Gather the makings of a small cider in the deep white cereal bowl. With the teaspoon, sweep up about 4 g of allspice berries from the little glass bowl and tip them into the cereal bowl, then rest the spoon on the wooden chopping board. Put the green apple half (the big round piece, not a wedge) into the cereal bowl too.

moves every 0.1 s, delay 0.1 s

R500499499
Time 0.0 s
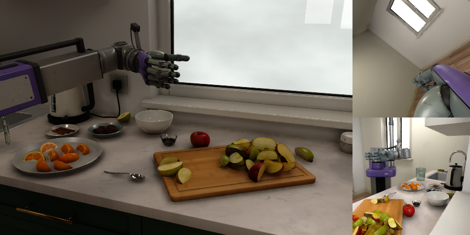C519 R501540457598502478478510403093t515490622i521603619m504605623r487605619l472601598e441543477

Rm500499500
Ri498500500m500485501r500493502l500498501
R499499498i496500500m500461494r500464501l501481507
Ri495500500m501443477r501442485l504457503
Rm502451466r503441464l509441481
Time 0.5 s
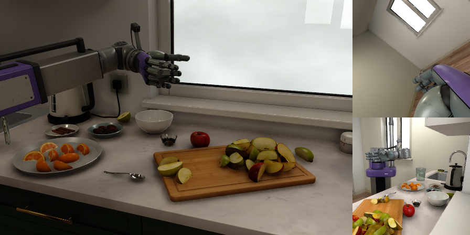C519 R501540457598502478478510403090t515490622i519603619m504586623r487592622l472596601e441543477

Rm502472471r504464462l509454467
Rm501490485r503486474l506477474
Rm501497494r501496489l503494488
Rm500499498r500499494l502498494
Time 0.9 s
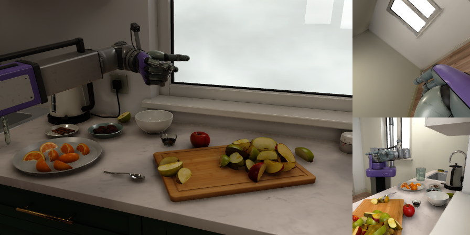C519 R501540457598502478478510403065t515490622i516603619m506537589r491533584l480535577e441542476

R500500499500498499500t500504500i500497501
R501502501501496498500t500508500i499494502
R503505504501490496500t500510500i499491502l501500499
R505507507501485494500t500510499i499490502
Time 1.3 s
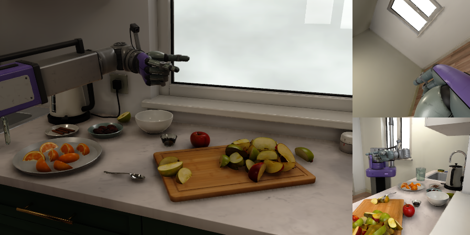C519 R501540457598501480481510402059t515494622i516600620m506536587r491532578l481532571e441543476

R508510509501478491500t500509496i500491498
R511511512501472488500t500511489i500491493
R512513514502468485500t500510487i500491487
R511512516502466484500t501509489i501491486
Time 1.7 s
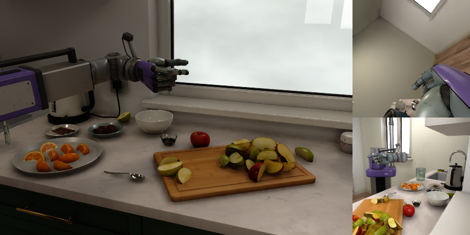C519 R504543462599490506507512401039t515508617i515587619m506536587r491532578l481532571e436550469

R509513518503465486500t501509493i502491491
R507514519503464489500t501509495i502490496
R504518520503463493500t501510497i501490499
R500520521502463498500t501510499i501490500
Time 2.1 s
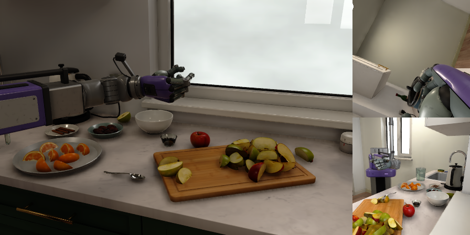C519 R508548471584471546551511415020t517520605i517575605m506536587r491532578l481532571e434562455

R497524521500464504500i501495500
R495527521499465509500t500505498i501494497m500500498r500499498l501500498
R493530518496469515500t500495500i500498500m500501500r500499500l501500500
R492533515493473520500t500497500i500497500
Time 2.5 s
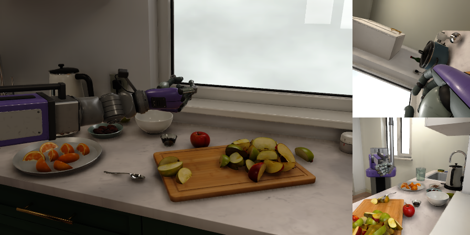C519 R506558482551472581586515451005t517531603i518565604m506536586r491531577l481532570e437568440

R488531514491476523500t500501501m500500501r500500501
R484527515490478524500
R480525514489481526500t500505500
R479526509486487528500t501507497i502492496m500499499r500500498l501500499
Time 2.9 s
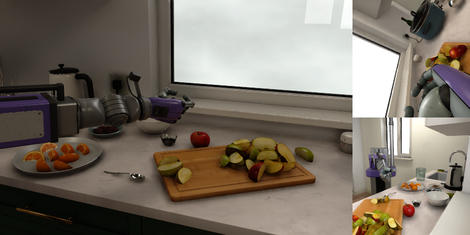C519 R500570489529494596590537476005t517530604i518563605m506536587r491531578l482532571e439564434

R478528502483494530500t502514493i503485492m500498496r500499496l502499496
R477529495480501530500t500499500i500501500m500501500r500500499l501500500
R476529489478507530500t499496503i498507504r500500501
R473527485477512528500
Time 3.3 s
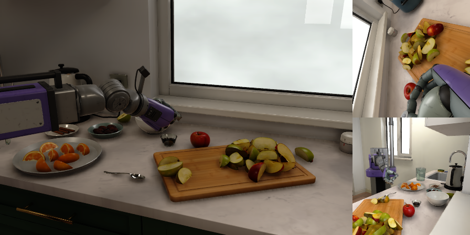C519 R492581490519520596575560472000t518539600i520554600m506535584r491531576l482531568e438557436

R470525483475517526500m500500501
R467522481474520524500t500499500
R463521480473522522500i500501500
R460521480473523521500
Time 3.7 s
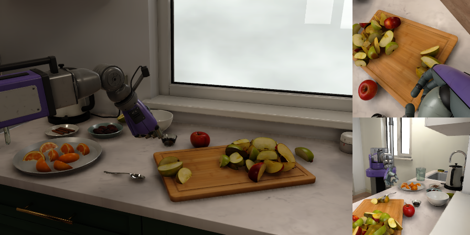C519 R482592483524555580543567440001t517533604i518562605m506537587r491531578l482532570e434550444

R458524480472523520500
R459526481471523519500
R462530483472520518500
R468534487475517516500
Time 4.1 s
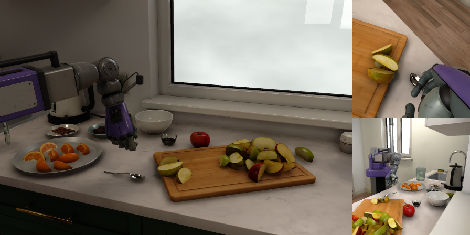C519 R466602474526585546505547412001t517533604i518562605m506536587r491531578l482532570e431550458

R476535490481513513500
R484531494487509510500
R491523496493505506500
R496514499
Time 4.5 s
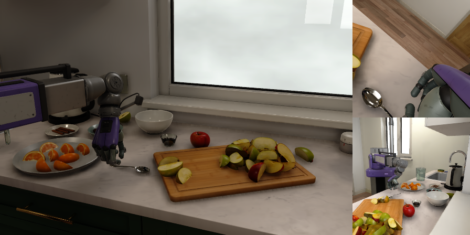C519 R456615469517597518482521404001t517533604i518562605m506536587r491531578l482532570e432561468

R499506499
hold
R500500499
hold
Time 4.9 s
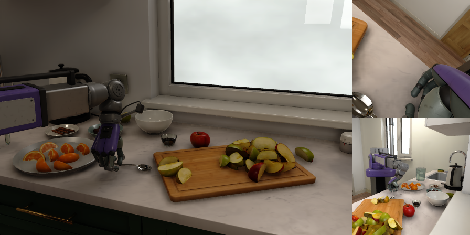C519 R455619468515598515480518404001t517533604i518562605m506536587r491531578l482532570e433564470

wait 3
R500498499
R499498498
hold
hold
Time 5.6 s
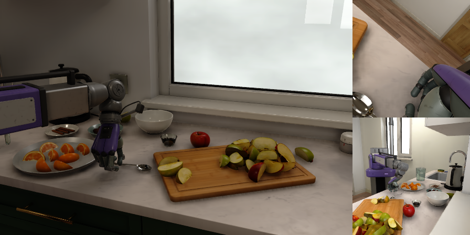C519 R455619468515598515480518404001t517533604i518562605m506536587r491531578l482532570e433564469

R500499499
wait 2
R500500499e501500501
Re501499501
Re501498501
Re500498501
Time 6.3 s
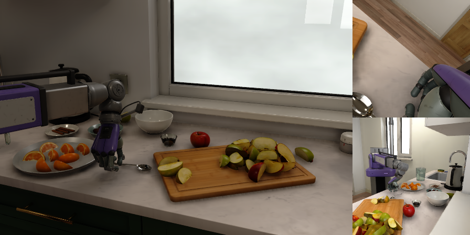C519 R455619468515598515480518404001t517533604i518562605m506536587r491531578l482532570e433564469

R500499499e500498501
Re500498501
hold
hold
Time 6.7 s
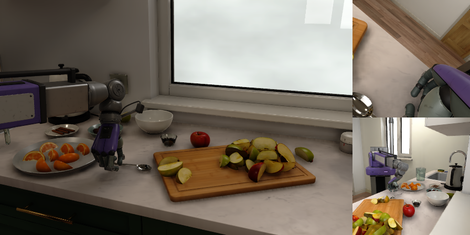C519 R455619468515598515480518404001t517533604i518562605m506536587r491531578l482532570e433563469

hold
R502498504499499501500
R505498511498499502500
R509497519497498504500
R511497524496497504500
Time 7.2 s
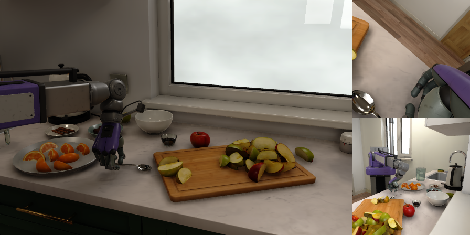C519 R456619470514598514480516403001t517533604i518562605m506536587r491531578l482532570e434563472

R511497522497497504500
R508497517498498503500
R504498508
hold
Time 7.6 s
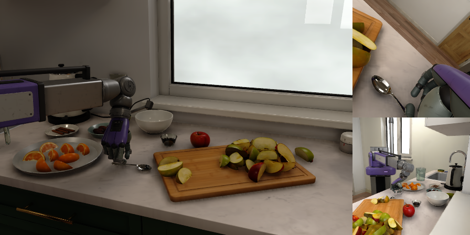C519 R460618479508599509483511402001t517533604i518562605m506536587r491531578l482532570e441563483

R500499499500500500500
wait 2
R500500499
R500502499499499501500
R500504499498499502500
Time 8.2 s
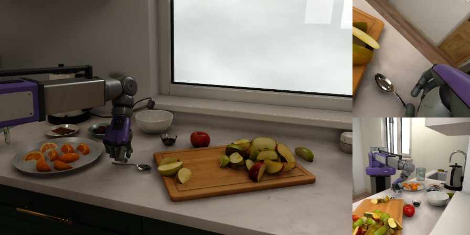C519 R460618479508599509483510402001t517533604i518562605m506536587r491531578l482532570e441564483

R500505499497499503500
R500506499497499503500
R500506499498499503500
R500506499498499503500
